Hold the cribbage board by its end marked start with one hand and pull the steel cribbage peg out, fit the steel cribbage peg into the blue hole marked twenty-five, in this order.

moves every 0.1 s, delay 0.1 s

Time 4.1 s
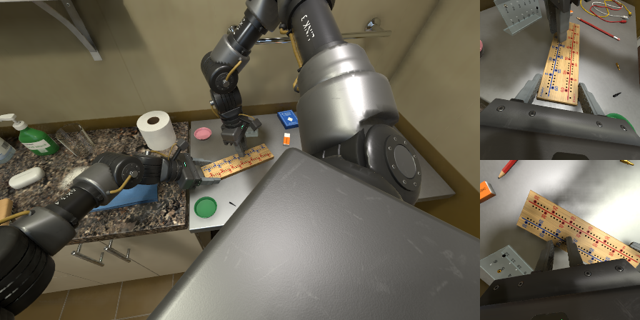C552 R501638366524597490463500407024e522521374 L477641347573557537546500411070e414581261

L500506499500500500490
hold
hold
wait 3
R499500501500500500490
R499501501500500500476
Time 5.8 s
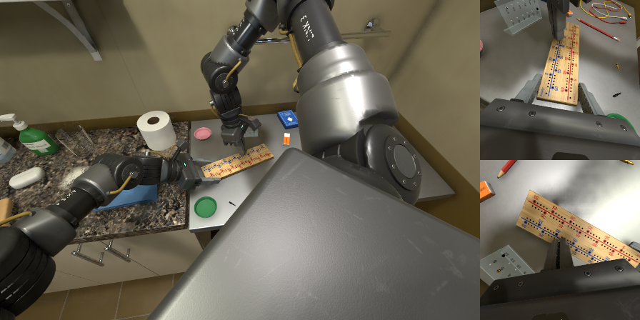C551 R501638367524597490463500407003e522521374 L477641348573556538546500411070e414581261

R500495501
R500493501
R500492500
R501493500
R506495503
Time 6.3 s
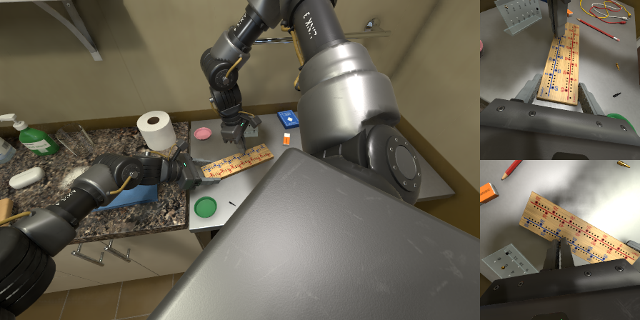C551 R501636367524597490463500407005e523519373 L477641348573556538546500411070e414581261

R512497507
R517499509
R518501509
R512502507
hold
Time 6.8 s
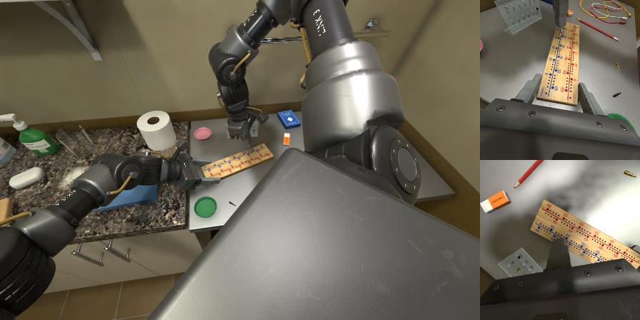C551 R507634369524597490463500407000e529518374 L477641348574556538546500411070e414581261

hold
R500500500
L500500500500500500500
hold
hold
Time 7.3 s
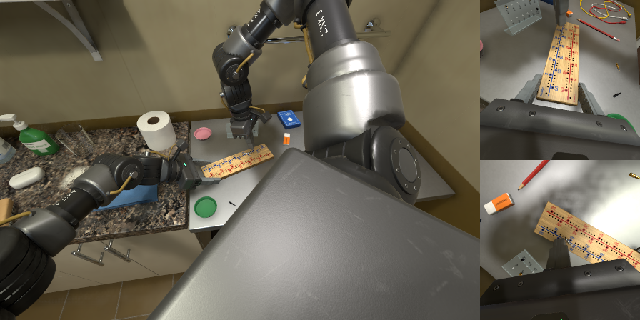C551 R508634370524597490463500407000e530518374 L477641348574556538546500411070e414581261

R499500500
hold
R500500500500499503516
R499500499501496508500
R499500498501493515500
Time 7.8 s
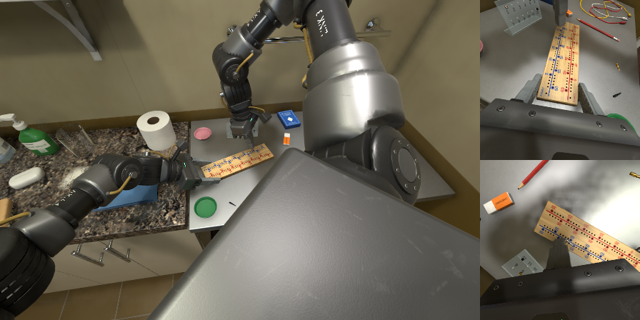C552 R508635370523597490464499407000e531518374 L477641348574556538546500411070e414581261

R499500497502490521500
R499500497503489524500
R497500497503488525500
R497500498503488523500e577539485
R496501497502490520500e561533483
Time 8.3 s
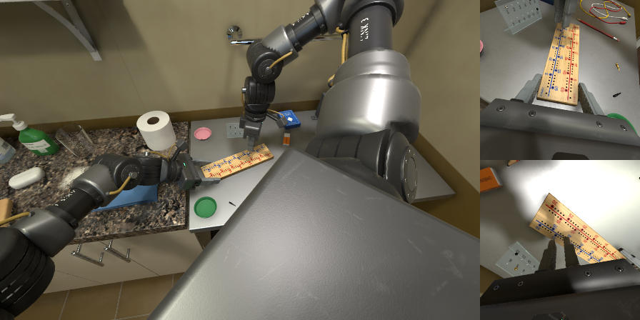C552 R507634369490599495481493402016e562526372 L477641347574556538546500411070e414581261

R496501496502491518500e541516483
R495501496502491519500e527498484
R496500497502489521500 L499500500
R498500498502488524500
R499500499502488525500
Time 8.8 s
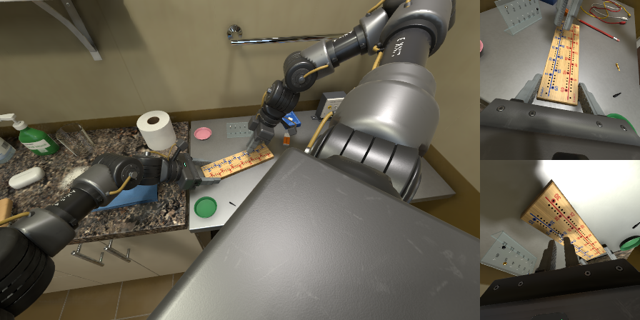C552 R505635367457590493502493400016e583532364 L477641348574556538546500411070e414581261

R500500499502490522500
R500500499502493517500
R500499500502495511500
hold
R500500500
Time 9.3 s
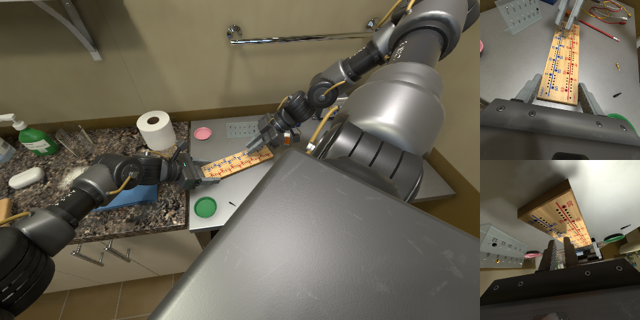C552 R505635367431572486519500402016e587533361 L477641348574556538546500411070e414581261

hold
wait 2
R500502499500500500497
R500504498500500500497
R500506498
R500506499
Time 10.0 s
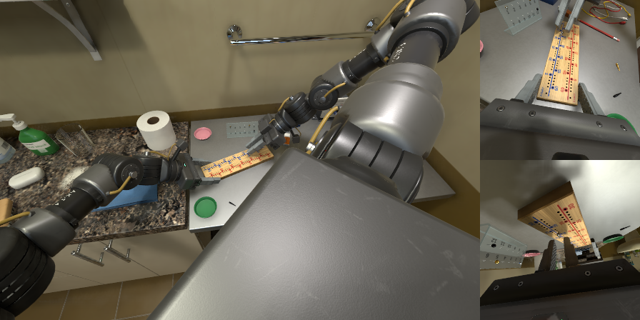C552 R505635367431571486520500402016e587534361 L477641348574556538546500411070e414581261

R500505500
R500504500
hold
hold
R500501500500501500487
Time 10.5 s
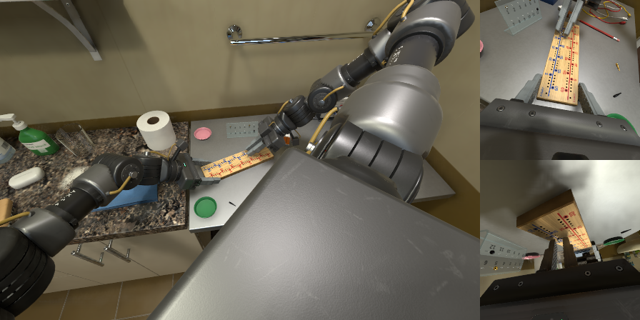C552 R505638367431571486520500402013e587536362 L477641348574556538546500411070e414581261

hold
hold
hold
hold
hold
R500495500
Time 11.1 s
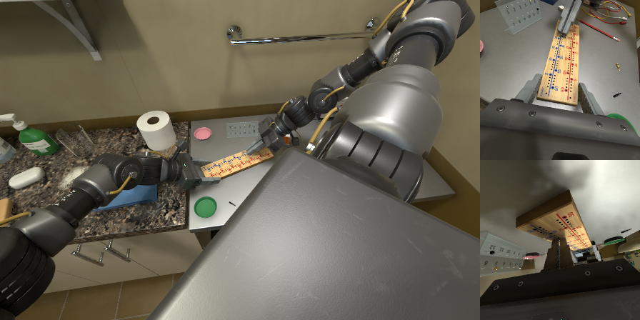C552 R505638367430571486519500402003e587536362 L477641348574556538546500411070e414581261

R500490500501499500500
R500487501505494500500
R500488501511489499500
R501489501518483498500
R502491501524477497500
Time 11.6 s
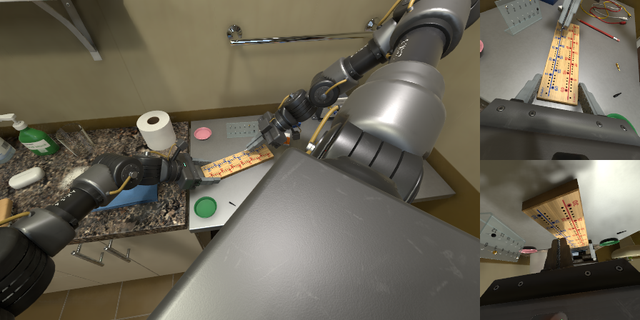C552 R505633367432572487526507404003e587531361 L477641348574556538546500411070e414581261

R502493501529472497500
R503495502532469497500
R504496502533468497500
R504497502534468496500
R504498502534468496500
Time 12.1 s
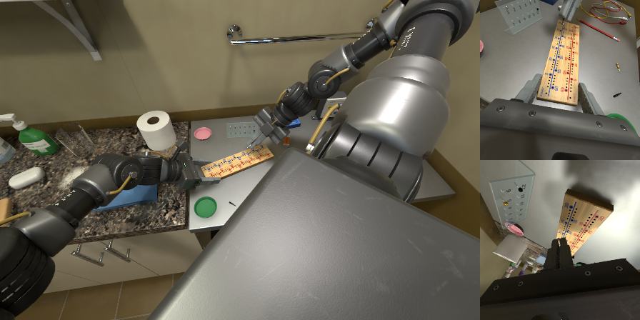C552 R507630368440580494566545441004e585524360 L477641348574556538546500411070e414581261

R504499502533468496500
R505500503534467497500
R505500503534467497500
R504501502534468497500e503502499
R503502502534468497500
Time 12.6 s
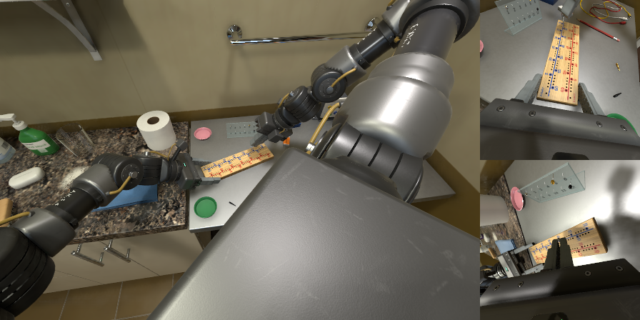C552 R509630369443582512581553525004e586522358 L477641348574556538546500411070e414581261

R503503501534467497500
R503504502534467497500
R503505501531470497500
R502506500527474497500
R501506500521480498500
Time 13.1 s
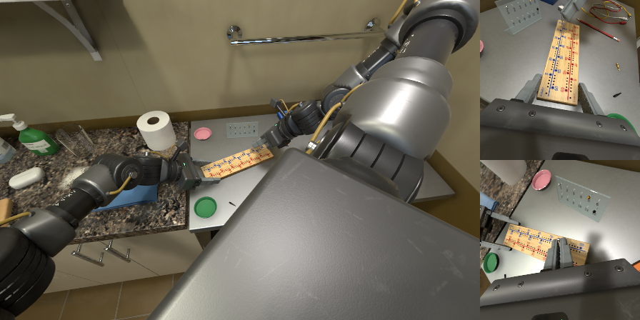C552 R511632370437574524552517584004e589527358 L477641348574556538546500411070e414581261

R500507500514487499500
R500507500508493499500
R500505500
R500503500
hold
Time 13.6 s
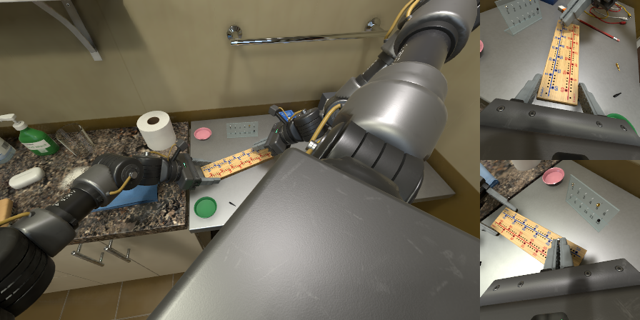C552 R511635370434571526537500593004e590532359 L477641348574556538546500411070e414581261

hold
hold
R500501499
R500502498
hold
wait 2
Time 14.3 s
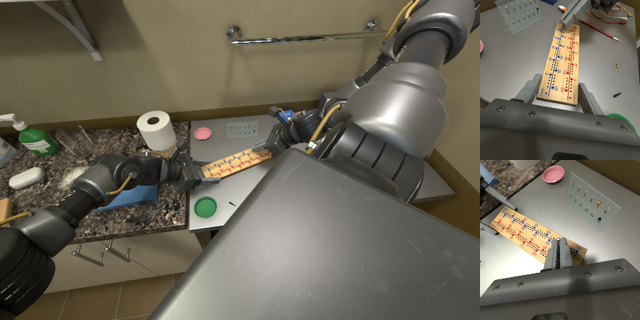C552 R511636370434571526537500593004e590533359 L477641348574556538546500411070e414581261

R500501500
R500503500
R500504500
R500504499
R500503499
R500503499
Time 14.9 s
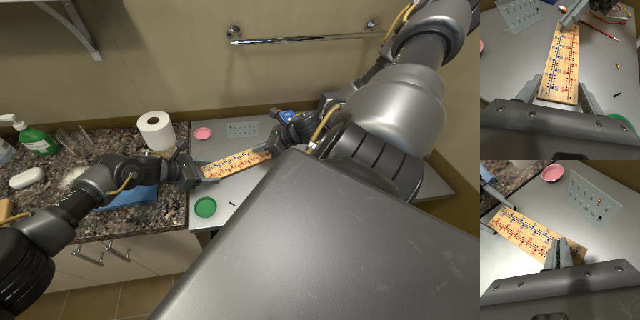C552 R511637370434571526537500593004e590535360 L477641348574556538546500411070e414581261

hold
hold
R500501500
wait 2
R500500500500500500510
R500500500500500500508
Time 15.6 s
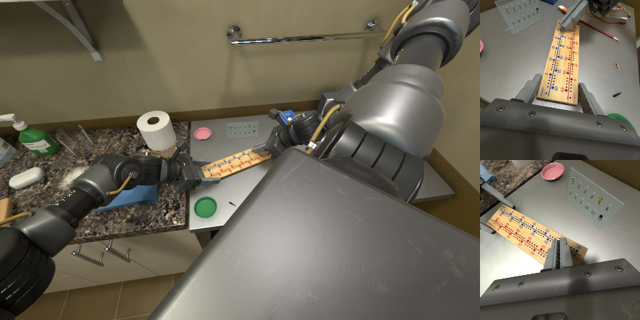C552 R511638370434571526537500593004e590536360 L477641348574556538546500411070e414581261

hold
R500500500
R498499500
R496496501
R495495502
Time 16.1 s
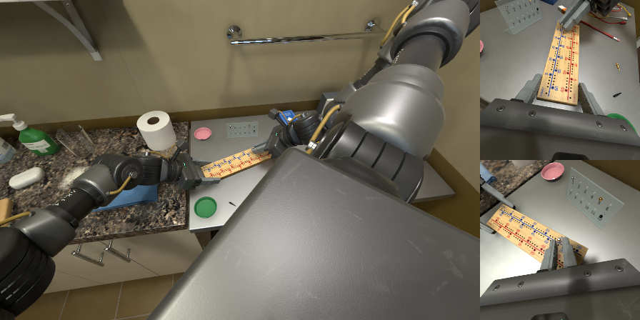C552 R511638370434571526537500593012e590536360 L477641348574556538546500411070e414581261

hold
hold
hold
R500500500500500500488
hold
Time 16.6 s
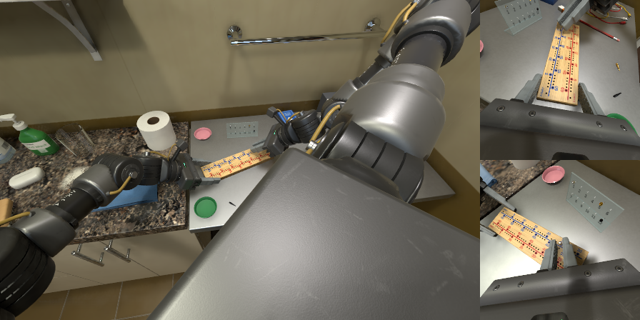C552 R510636370434571526537500593012e590535360 L477641348574556538546500411070e414581261

hold
hold
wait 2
R500501500
R500503500
R500504499
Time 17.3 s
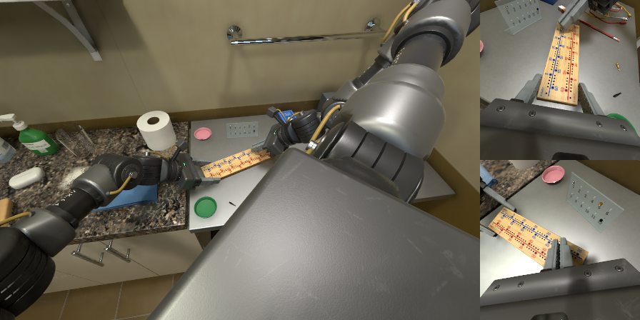C552 R510637370434571526537500593003e590535360 L477641348574556538546500411070e414581261

R500505499
hold
hold
R500503499
R500501499499499499516 L500500500500500500515
hold
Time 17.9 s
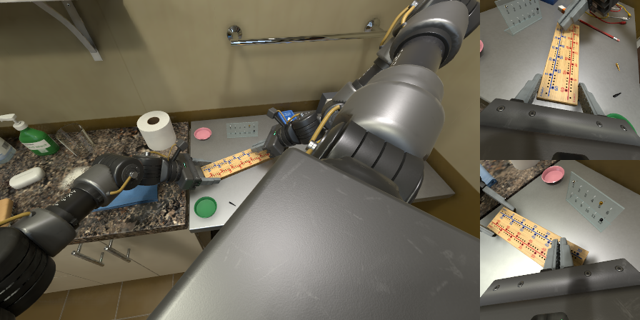C552 R510637371434570527537500593004e590536360 L477641348574556538546500411070e414582261

hold
hold
hold
hold
R500498500500500500510 L500499500
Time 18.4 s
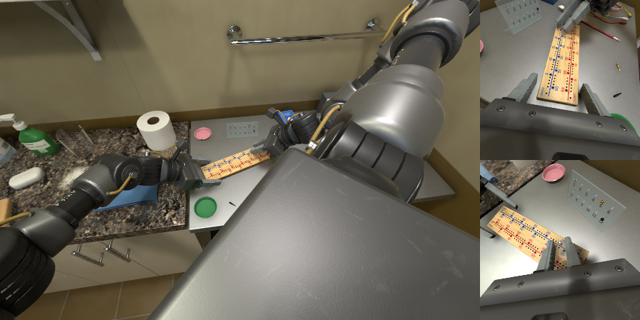C552 R510637370434571526537500593020e590536360 L477641348573556538546500411085e414581261

R500492500 L500494500
R500484500 L500486500500500500525
R501474499 L500477499
R502466498500500500540 L499471499
R504462497500500500540 L499467499
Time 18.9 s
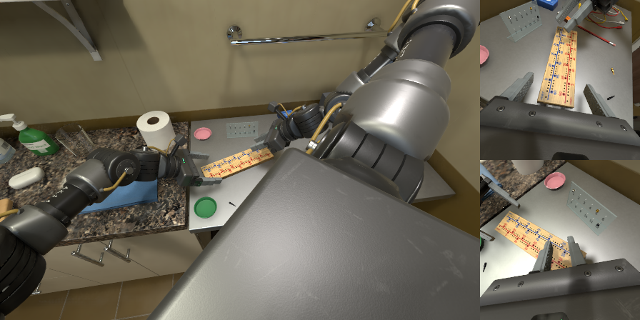C552 R510630370434571526537500593036e590529358 L477634347574556538546500411106e412579260

R505462497500500500540 L500468499
R505467498500500500540 L501471500
R504474498500500500539 L500477500
R503482499 L500484500
R502488499 L500490500
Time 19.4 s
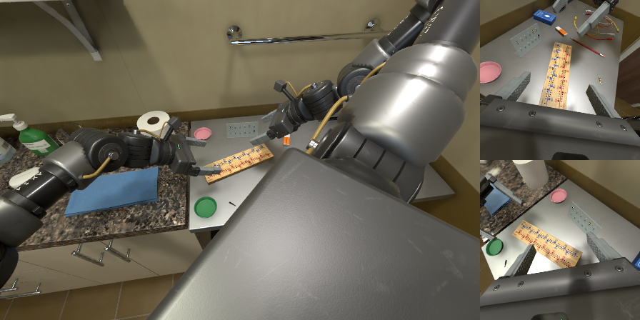C552 R512614369434571526537500593106e589510350 L477620348573556538546500411110e408571261

R501494499 L500495500
hold
hold
hold
hold
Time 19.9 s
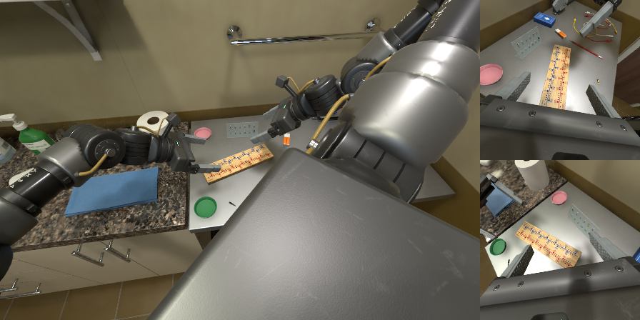C552 R513611369434571526537500593109e588507347 L477618348573556538546500411110e407569260

hold
hold
hold
hold
hold
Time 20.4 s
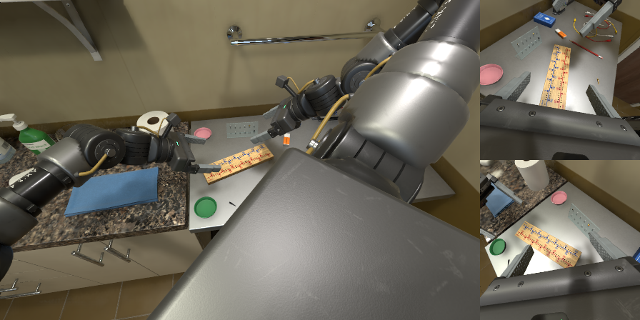C552 R513611369434571526537500593109e588507348 L477618348573556538546500411110e407569261

done
